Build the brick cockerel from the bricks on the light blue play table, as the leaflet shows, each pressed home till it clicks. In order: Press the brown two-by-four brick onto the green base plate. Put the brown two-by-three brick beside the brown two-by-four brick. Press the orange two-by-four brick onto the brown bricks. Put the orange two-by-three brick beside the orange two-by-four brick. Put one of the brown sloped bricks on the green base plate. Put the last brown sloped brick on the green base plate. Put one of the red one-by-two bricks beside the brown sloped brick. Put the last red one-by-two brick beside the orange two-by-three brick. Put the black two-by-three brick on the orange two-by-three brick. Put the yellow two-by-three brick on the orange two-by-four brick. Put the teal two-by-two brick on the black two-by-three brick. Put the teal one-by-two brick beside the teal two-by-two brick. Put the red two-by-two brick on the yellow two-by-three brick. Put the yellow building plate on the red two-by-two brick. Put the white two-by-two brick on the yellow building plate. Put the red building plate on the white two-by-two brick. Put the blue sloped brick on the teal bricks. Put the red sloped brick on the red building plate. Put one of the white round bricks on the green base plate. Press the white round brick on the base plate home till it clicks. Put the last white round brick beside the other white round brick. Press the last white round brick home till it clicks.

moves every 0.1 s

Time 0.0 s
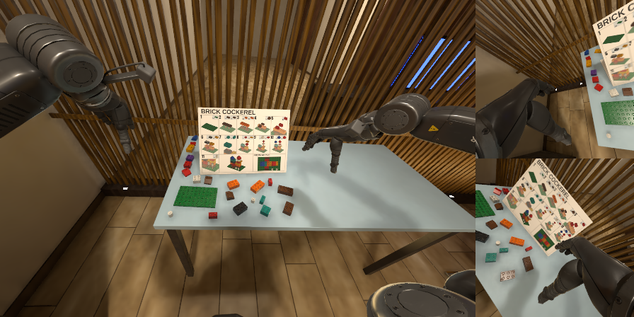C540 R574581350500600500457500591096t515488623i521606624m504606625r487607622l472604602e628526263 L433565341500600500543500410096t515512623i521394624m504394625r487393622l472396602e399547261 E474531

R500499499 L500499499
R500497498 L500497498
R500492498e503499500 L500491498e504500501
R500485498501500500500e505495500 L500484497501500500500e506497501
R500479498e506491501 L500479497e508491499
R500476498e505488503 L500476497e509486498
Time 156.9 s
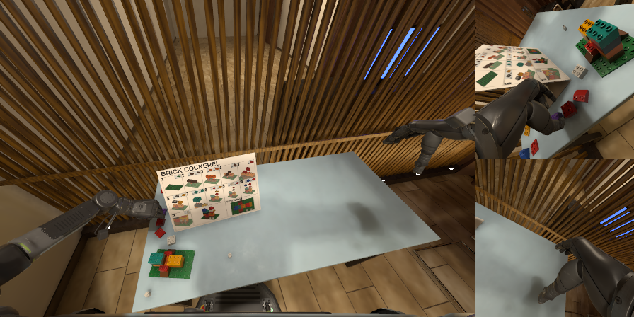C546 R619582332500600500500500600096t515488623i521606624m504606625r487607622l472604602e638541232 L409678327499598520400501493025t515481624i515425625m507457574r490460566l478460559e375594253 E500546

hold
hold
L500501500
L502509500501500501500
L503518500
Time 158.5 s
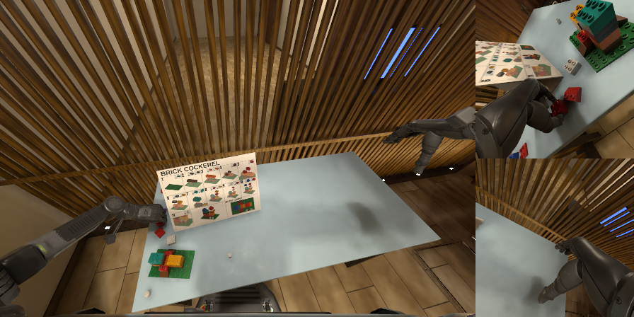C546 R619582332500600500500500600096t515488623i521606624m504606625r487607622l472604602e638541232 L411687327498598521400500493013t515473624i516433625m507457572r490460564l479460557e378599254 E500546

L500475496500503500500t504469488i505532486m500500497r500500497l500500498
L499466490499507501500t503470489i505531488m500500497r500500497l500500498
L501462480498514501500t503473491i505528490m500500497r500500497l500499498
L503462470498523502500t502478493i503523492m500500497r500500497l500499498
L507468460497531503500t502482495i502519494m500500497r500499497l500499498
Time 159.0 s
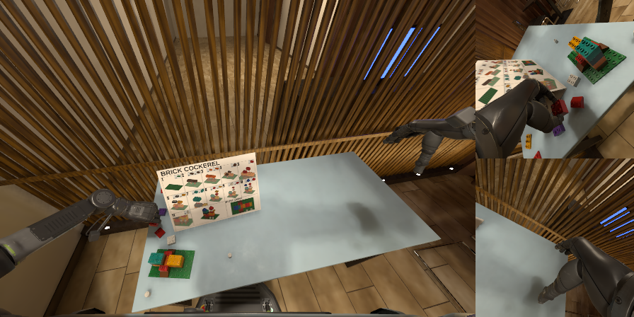C546 R619582332500600500500500600096t515488623i521606624m504606625r487607622l472604602e638541232 L411671319500598519401498512013t515473624i516433625m507457567r490460559l479459554e372588251 E500546

L511474455497537505500t501485496i501516495m500500497l500499498
L517480454497541506500t501488497i502513497m500499498l500499498
L522485457498542506500t501489497i501512497m500499498r499499499
L528490461498542506500t501486496i502514496m500499499
L533494465499542506500t502484496i503516495m500499499r500499499e508513515
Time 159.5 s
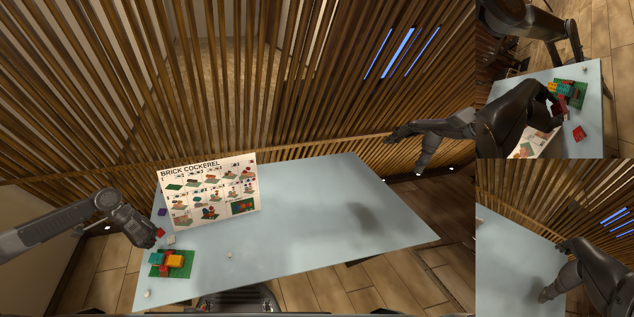C546 R619582332500600500500500600096t515488623i521606624m504606625r487607622l472604602e638541232 L419662299502599516426491567015t515474624i515433625m507456563r490459557l478458551e370582250 E500546

L538498471500542506500t502481495i503519494r500498499e513521520
L542501475501541505500t502479494i503520493
L542504481502536505500t502477493i504522493
L539507485502531504500
L529510491502523503500
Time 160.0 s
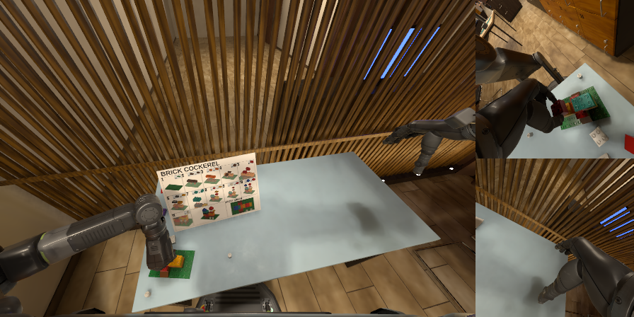C546 R619582332500600500500500600096t515488623i521606624m504606625r487607622l472604602e638541232 L440663285503599516491484598015t516474624i517433625m507455563r490457556l478458551e379596261 E500546

L518514494501514501500t502476493i502523492
L509513497501507500500
L503507499500503500500t502477493i502522492
Lt502479494i503520494
Lt502482495i503518495
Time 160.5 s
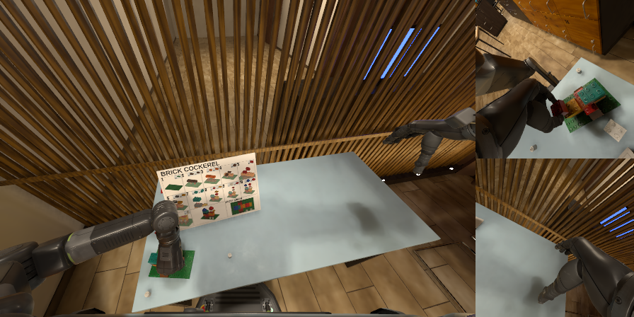C546 R619582332500600500500500600096t515488623i521606624m504606625r487607622l472604602e638541232 L446667284504598517506483598015t515474624i515433625m507455563r490457556l478458551e384602264 E500546

Lt502483495i503516495
Lt502485496i503515496
Lt501486497i502514496
Lt501485496i502515495
Lt501484496i502516495
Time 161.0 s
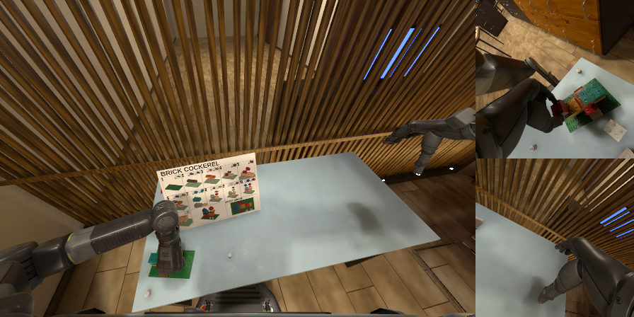C546 R619582332500600500500500600096t515488623i521606624m504606625r487607622l472604602e638541232 L446667284504598517506483598015t516474624i515433625m507455563r490457556l478458551e384602264 E500546

hold
Lt502480494i503518494
Lt502479494i503519494
L498501500
L496502501t502479493i503520493
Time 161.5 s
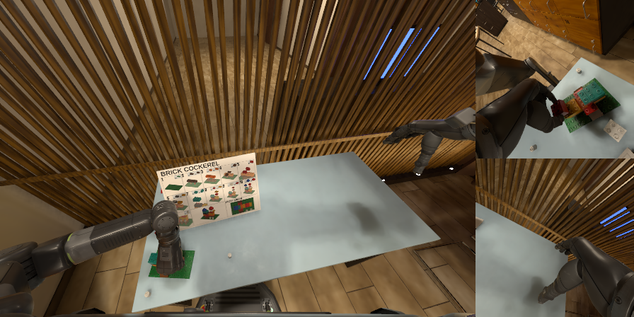C546 R619582332500600500500500600096t515488623i521606624m504606625r487607622l472604602e638541232 L445668284504598517506483598015t516474624i516433625m507455563r490457556l478458551e384602264 E500546

L497505501
L498507500
L499507500t502477493i502523492
L499505500t502475492i502525491
L499503500t503474491
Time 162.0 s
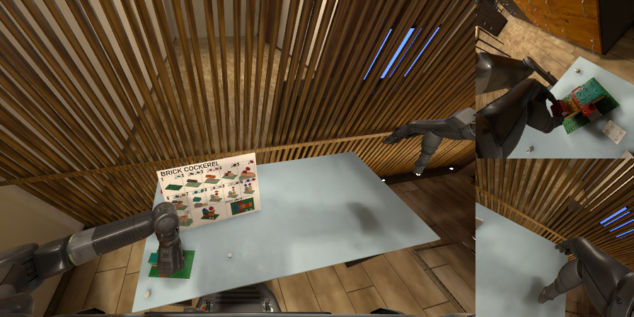C546 R619582332500600500500500600096t515488623i521606624m504606625r487607622l472604602e638541232 L445671284504598517506483598015t516474624i515434625m507455563r490457556l478458551e384602264 E500546

L498501500t502475492i504524492
L497500501t502477493i504522493
L496500503500499499500t502479493i504521493
L496500504499498498500t501480494i503519494
L496500505498497497500t501482495i502518494
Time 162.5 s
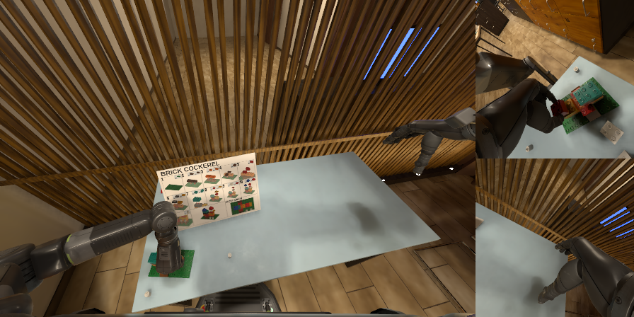C546 R619582332500600500500500600096t515488623i521606624m504606625r487607622l472604602e638541232 L444671285505599516504484599015t516474624i515433625m507455563r490457556l478458551e383602263 E500546

L496500504496494495500
L495501504494494493500i503517495
L496501504492501493500t502483495
L498500504492509494500t502482495
L499500504493513495500t502481495i502518495
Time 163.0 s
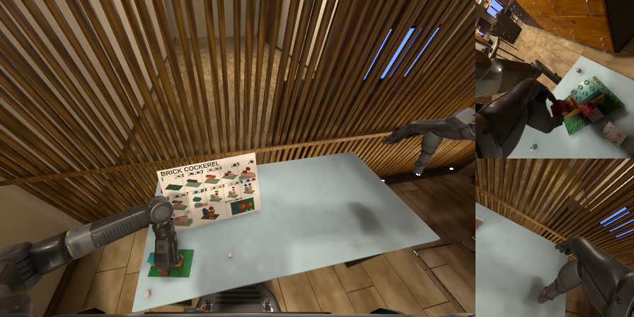C546 R619582332500600500500500600096t515488623i521606624m504606625r487607622l472604602e638541232 L443671286516599504505495600015t516474624i515433625m507455563r490457556l478458551e383601264 E500546

L499501503495511496500t502479494i503520493
L498501502496504496500i503521493
L498501501497496497500t500481495i503520494
L497503500498493498500i503519494
L498504500499495499500t501477493i504523492
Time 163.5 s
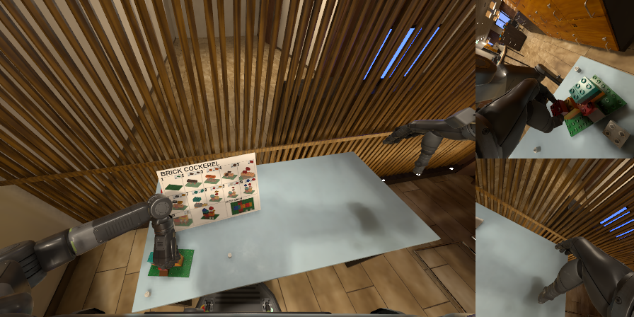C546 R619582332500600500500500600096t515488623i521606624m504606625r487607622l472604602e638541232 L442671287521598499505500600015t515474624i515433625m507455563r490457556l478458551e383601265 E500546

L498505500500497500500t503465486i506534485m500500501
L498506500t504463484i507535483
L498508500t505462484i507537483
L498508500t505463484m500500499
L498508499
L498507499t505466486i507534485
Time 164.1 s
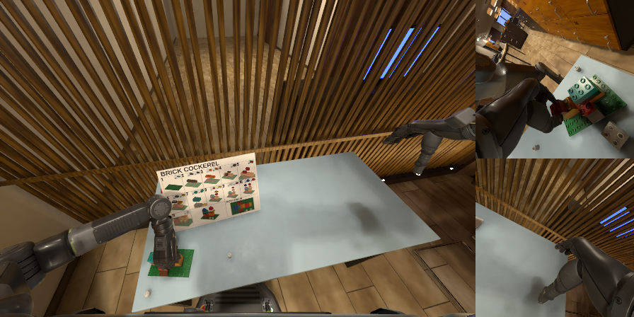C546 R619582332500600500500500600096t515488623i521606624m504606625r487607622l472604602e637541232 L442673287521598499504500600014t514473624i515433625m507455562r490457556l478458551e383601264 E500546

L498505499t503473490i505528489
L499503499t503477493i504523492
L499502500t502481495i503519494
Lt502483495i503517495
Lt502484496i503515496
Lt502483496i503517496
Lt503476493i504523493
Lt501488497i501512497
L499502500t499500500i499500500
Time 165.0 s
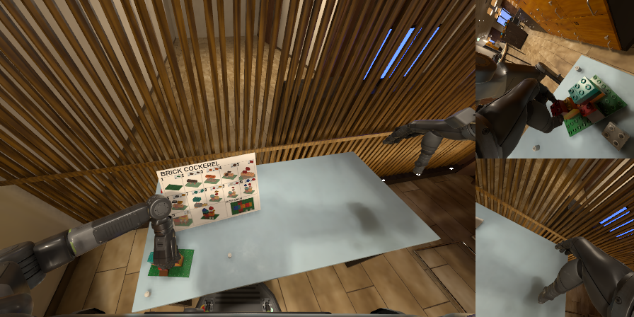C546 R619582332500600500500500600096t515488623i521606624m504606625r487607622l472604602e638541232 L442672287521598499504500600015t515474624i515433625m507455562r490457556l478458551e383601264 E500546

L499501500t500501500i500499500
L499500500t500502500i500498500
L500499500t500502500i500498500
Lt500502500i500498500
L499496500t500504500i500496500m500501504r500502504l500501503
L499492500t501503500m500502507r500501503
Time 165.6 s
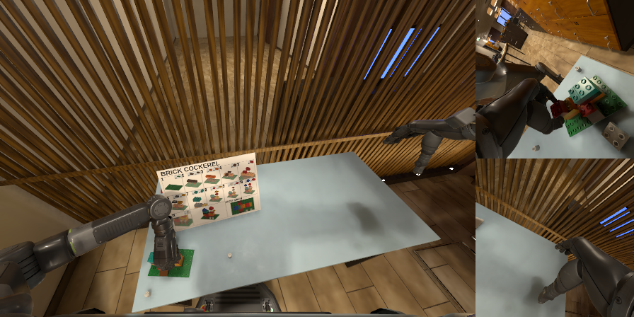C546 R619582332500600500500500600096t515488623i521606624m504606625r487607622l472604602e638541232 L442672286521598499504500600021t514478624i515429626m507455563r490458557l478459552e383601264 E500546

L499487501i500497500m499501509r500502507l501502506
L499483501l500501503
L499484500t500501500m500500504r500500504l500500503
Lr500500502l500500502
Lm500500502r500500502
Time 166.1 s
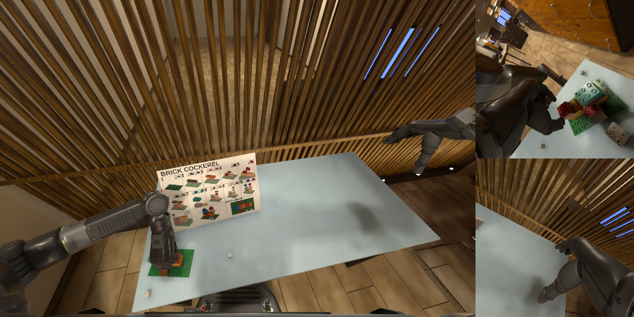C546 R619582332500600500500500600096t515488623i521606624m504606625r487607622l472604602e638541232 L442666286521598499504500600024t515481624i515426626m506457573r490459564l478460558e382599264 E500546

hold
Ll501500501
hold
R499502500e500503500 L500499501e499501501
R499506500e500506500 Ll500501501e498504502
R499511501e499510500 L499498500e497507501
